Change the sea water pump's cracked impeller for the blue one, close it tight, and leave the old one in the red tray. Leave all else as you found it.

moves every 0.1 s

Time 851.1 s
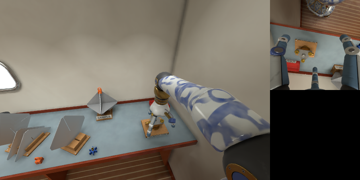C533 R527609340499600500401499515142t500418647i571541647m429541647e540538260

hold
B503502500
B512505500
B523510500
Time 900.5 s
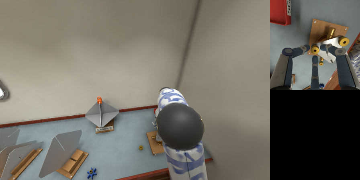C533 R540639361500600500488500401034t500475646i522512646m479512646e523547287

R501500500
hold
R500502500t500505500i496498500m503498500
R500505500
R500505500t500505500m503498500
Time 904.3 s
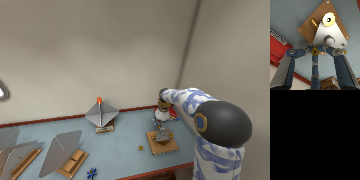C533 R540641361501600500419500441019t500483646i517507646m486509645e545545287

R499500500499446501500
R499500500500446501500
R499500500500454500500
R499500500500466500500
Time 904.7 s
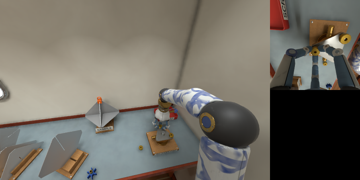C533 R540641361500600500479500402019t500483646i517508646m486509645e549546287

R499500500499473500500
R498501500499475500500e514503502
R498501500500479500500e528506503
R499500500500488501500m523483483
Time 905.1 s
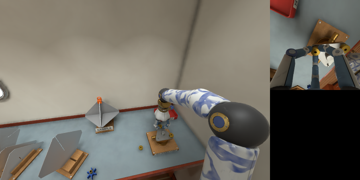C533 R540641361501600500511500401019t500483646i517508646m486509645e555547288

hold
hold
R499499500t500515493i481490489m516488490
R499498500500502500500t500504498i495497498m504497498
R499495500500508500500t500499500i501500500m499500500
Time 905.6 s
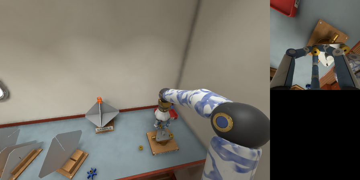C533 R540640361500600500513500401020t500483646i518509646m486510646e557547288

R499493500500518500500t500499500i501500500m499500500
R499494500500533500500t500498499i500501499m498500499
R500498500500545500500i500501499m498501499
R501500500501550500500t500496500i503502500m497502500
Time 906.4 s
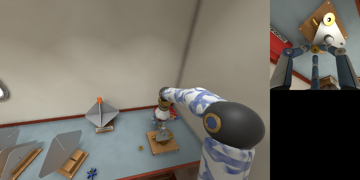C533 R540639361500600500411500455032t500476646i521511646m481512646e550546286

R500500499500552500500i500501501
R500500500500551500500t500499500
R500499500501551500500
R501499500501551500500
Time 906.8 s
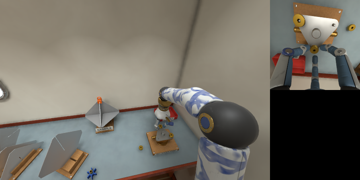C533 R540639361500600500405500532034t500475647i521512647m479512646e547545286

R500500500500551500500
R500500500500552500500
R500500500500552500500
R500500500501551500500
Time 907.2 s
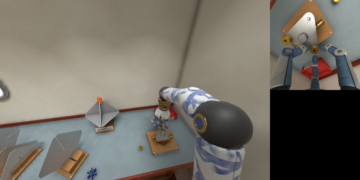C533 R540639361500600500455500589034t500475646i521512647m479512646e544545286

R500500500501551500500
R500499500500552500500
R501500500500551500500
R501500500501551500500
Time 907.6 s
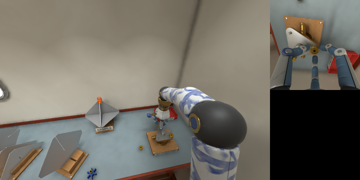C533 R540639361500600500531500595034t500475646i521512647m479512646e542545286

R500499499501552500500
R500500500501552500500
R500500500501551500500
R500500500500551500500
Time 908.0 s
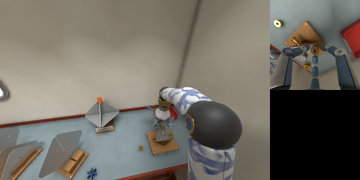C533 R540639361500600500589500546034t500475646i521512647m479512646e539545286

R500500500500552500500
R500500500501551500500
R500499499501551500500
R500499499501552500500
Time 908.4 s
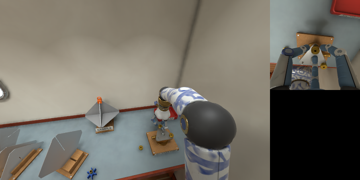C533 R540639361500600500595500469034t500475646i521512647m479512646e536545286

R500500500500551500500
R500500500500551500500
R500500500501552500500
R500500500501551500500
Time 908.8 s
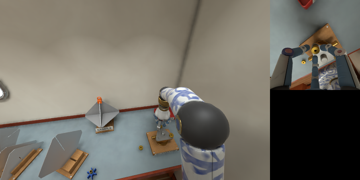C533 R540639361500600500546500411034t500475646i521512647m479512646e534545286

R500500500500549500500
R501501500500537500500e480504503
R501502500500524500500e468507503
R499500500500511499500
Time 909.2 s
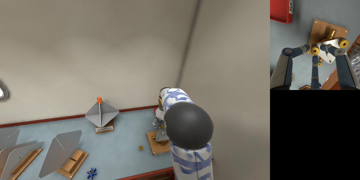C533 R540639361499600500491500400034t500475646i521512647m479512646e525547287

R500499500500503499500e491502500
Re496501500
R500500500500500500500
hold
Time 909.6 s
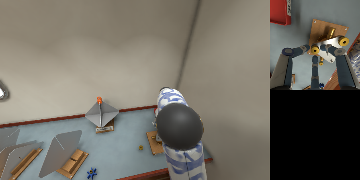C533 R540639361500600500487500401034t500475646i521512647m479512646e523548287

R501501500t500503500i497498499m502499500
R500503500t500505500i495497499m503498500
R500505499i495497500m504498500
Rt500505500i496498500m504498500
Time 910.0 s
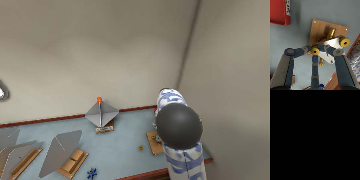C533 R540641361500600500488500401026t500479647i517510647m482511646e523548287

R500501500t500505500i501500500m504498500
Rt500499500m504497500
Rt500504498i494496497m504497498
Rt500513494i482490491m514491492
R501500500500496500500t500518491i478487487m519488487
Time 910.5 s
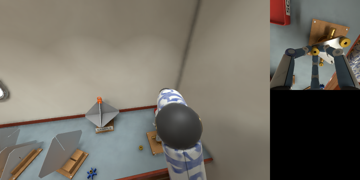C533 R540641361500600500488500401021t500481646i516509646m485509646e523548287

R500500500500477500500i479488488
R500500500500457500500t500518491m520488487
R500499500499448500500t500519490i477485485m523488485
R500499500499447500500t500521489i475483483m526486483
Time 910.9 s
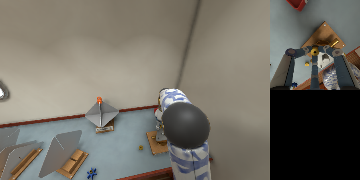C533 R540641361500600500550500413019t500482646i515510646m485508646e526547287

R500500500500446500500t500522488i474483482m527486482
R499500500500446500500m527486481
R499499500499446500500i475482482
R500500500499447500500
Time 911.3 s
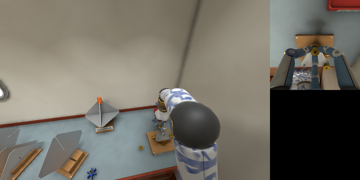C533 R540641361500600500597500477019t500483646i515510646m485508646e530546287

R500500500499447500500
R499500500499446500500
R499500500499446500500
R499500500499446501500
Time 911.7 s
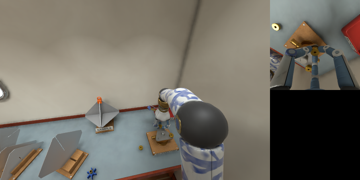C533 R540641361501600500589499546019t500483646i515510646m485508646e534545287

R499500500499446501500
R499500500499447500500
R499500500500446500500
R499500500500446500500
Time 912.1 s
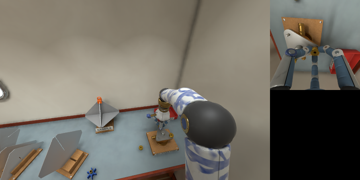C533 R540641361500600501517499599019t500483646i514510646m484508646e537545286

R499500500499446500500i476481482m528486481
R499500500499446500500
R499500500499446500500
R499500500499447500500
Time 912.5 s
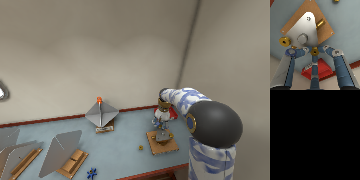C533 R540641361500600500439500579019t500482646i514509646m484508646e540545287

R499500500499447500500
R499500500500446500500
R499500500500446500500
R499500500499446500500e503500501
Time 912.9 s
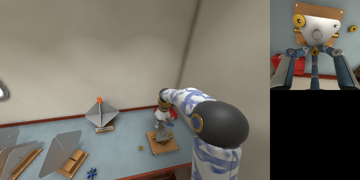C533 R540640361500600500402500520019t500482646i515509646m485508645e543545287

R499500500499446500500
R499499500500446500500
R499499500500446500500
R499499500500446500500
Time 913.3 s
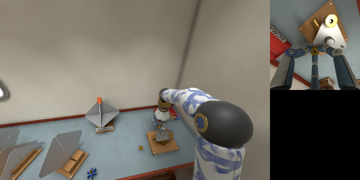C533 R540640361500600500418500442019t500482646i515508646m486508645e545545287

R499498501499447500500
R499498501499448500500t499523487m526487482
R499499500500459501500
R500499500500471501500
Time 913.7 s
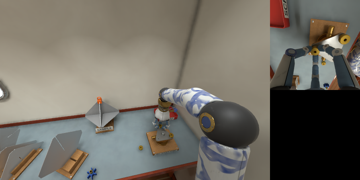C533 R540640361500600500483500401019t500482646i517507646m487509645e548546287

R500500500500476500500t499523488i473483481m524484483
R499501500500476500500e519504502
R499500500500481500500e530506502
R499498501i472484481m523484483
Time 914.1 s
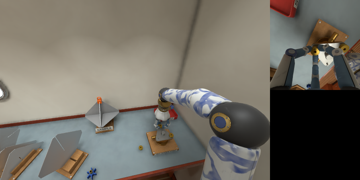C533 R540640361500600500513500401019t500482646i517507646m487509645e555547287

R499499501
hold
R499500501500500501500
hold
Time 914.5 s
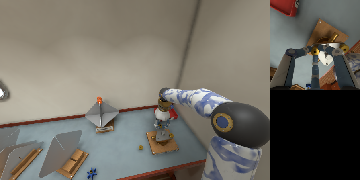C533 R540640361500600500514500401019t500482646i517507646m487509645e557547288

Ri471484480m523483483
R499498500
R499495501
R499491501501506500500
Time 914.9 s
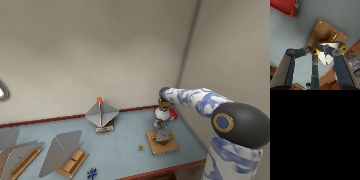C533 R540639361500600500513500401019t500482646i516508646m486508646e557547287

R499486501501516500500
R498485504500528500500
R495487512500537500500
R492491519500543500500
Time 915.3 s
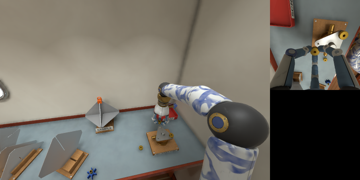C533 R539633364500600500476500403019t500482646i516508646m486508646e554547287

R489496525500547500500
R490498522500549500500
R495499512501550500500
R500500502501550500500
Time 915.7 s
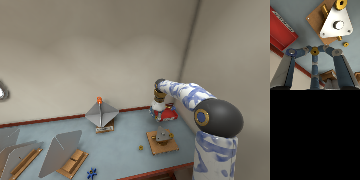C533 R535632372500600500412500452019t500482646i515508646m485508646e550550294

R502500497501550500500
R500502501501550500500
R494504512500550500500i474483481
R491510521500549500500
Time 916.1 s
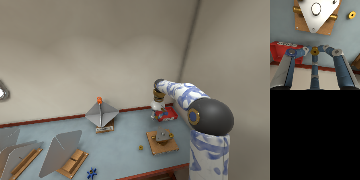C533 R534633374500600500401500517019t500482646i516508646m485508646e546550296

R490517522500549500500
R492521517501550500500
R495525511501550500500
R498528506501550500500
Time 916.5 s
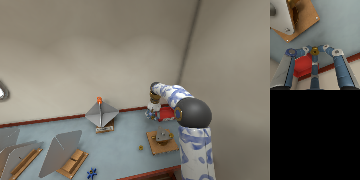C533 R531642381500600500439500579019t500482646i516508646m485508646e541556304

R500529503501550500500
R500528500501543500500
R500527499501528500500
R500523500501514500500
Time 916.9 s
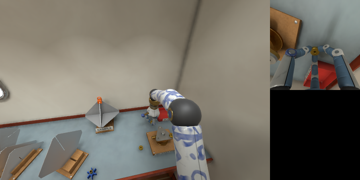C533 R530656382500600500499500600019t500482646i516508646m485508646e538560308

R500519500500505500500
R500514499t499521489i476484483m522486485
R500510499t499516492i482487488m516489490
R500507500t499517491
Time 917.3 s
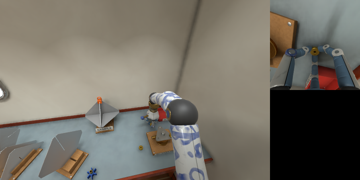C533 R530662382500600500501500600020t500482646i516508646m485508646e537562310

Rt499517491
Rt499519490i480486487m520488487
Rt499522488i477484484m523487484
Rt499524487i475483482m525485482
Rt500514494i485490492m515491492
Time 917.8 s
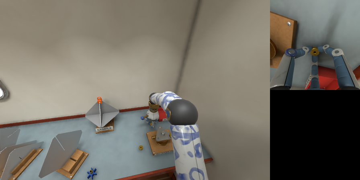C533 R530662382500600500501500600019t500482646i515508646m485508645e537562310

R500501500500499500500t500501500i498499500m501499500
R500501500500498500500t500499500i501500500m499500500
Rt500498500i501500500m499501500
R500500500t500498499i502500499m499501499
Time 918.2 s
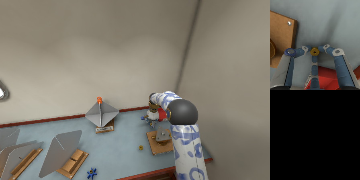C533 R530662382500600500499500600024t500479647i517509646m483509646e537562310

R500494500500501500500t500498500i502501500m498501500
R500488500500502500500t500494500i506504500m494504500
R500484500
R500481500500505500500
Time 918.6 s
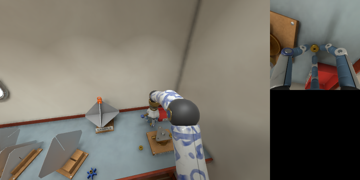C533 R530657382500600500502500600036t500473647i522512646m478512646e537561309

R501476500500515500500t500499500
R501471500500527500500m499501500
R500468500501540500500
R501466498501548500500
